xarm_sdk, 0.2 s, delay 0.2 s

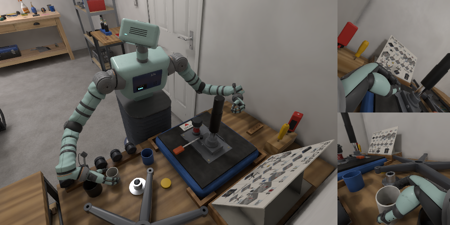R 472 -367 56, -25 70 -67, 94 34 0, 70, tips 13 -2 105, 18 80 106, 4 80 105. L 515 359 187, 16 -98 -9, -99 -17 0, 0, tips 12 -35 104, 18 -42 105, 4 -41 105. Base. Camera 1040 -335 839, -68 36 -64, 49 87 -3
right.set_servo_cartesian([471.7, -366.7, 55.7, -179.6, -47.9, 109.4])
right.set_gripper_position(735)
right.move_thumb(12.9, -2.3, 104.7)
right.move_index(18.0, 80.0, 105.8)
right.move_middle(3.7, 80.0, 105.4)
left.set_servo_cartesian([514.6, 359.2, 187.4, 179.5, -85.0, -80.0])
left.set_gripper_position(0)
left.move_thumb(11.9, -34.6, 103.7)
left.move_index(18.0, -41.8, 105.0)
left.move_middle(3.9, -41.3, 104.7)
base.move(0.0, 0.0, 0.0)

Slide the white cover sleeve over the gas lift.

right.set_servo_cartesian([471.7, -366.7, 55.9, -179.6, -47.9, 109.4])
right.set_gripper_position(587)
right.move_thumb(13.0, 5.2, 104.7)
right.move_index(18.0, 74.9, 105.8)
right.move_middle(3.7, 71.4, 105.4)
left.set_servo_cartesian([514.6, 359.1, 187.5, 179.0, -85.1, -79.5])
left.move_thumb(12.8, -36.9, 103.2)
left.move_index(17.3, -39.7, 104.1)
left.move_middle(3.3, -40.2, 104.9)
base.move(-0.1, 0.0, 0.0)
